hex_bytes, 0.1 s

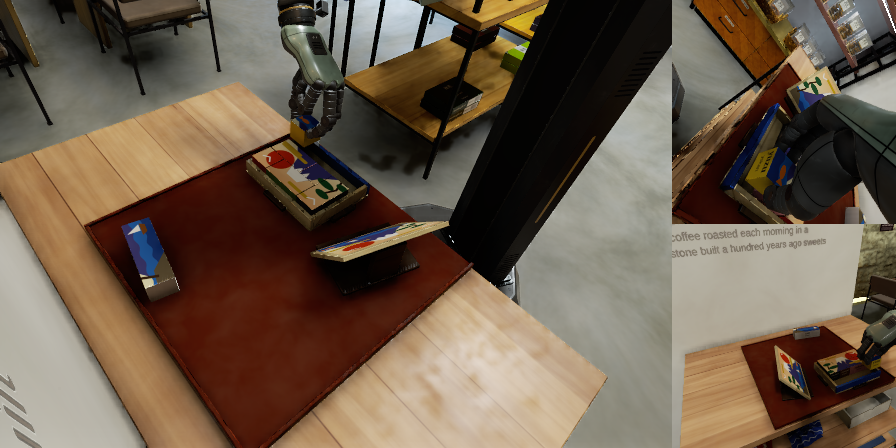R -5 491 686, -20 96 -19, 68 0 -74, 38, tips 19 26 148, 31 83 150, 8 83 150, -14 51 68. Base. Camera 591, 8 75 66, 99 -10 0

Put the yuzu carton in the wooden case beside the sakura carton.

802806830800800800CC3800800800800800800800800800800800800800800800
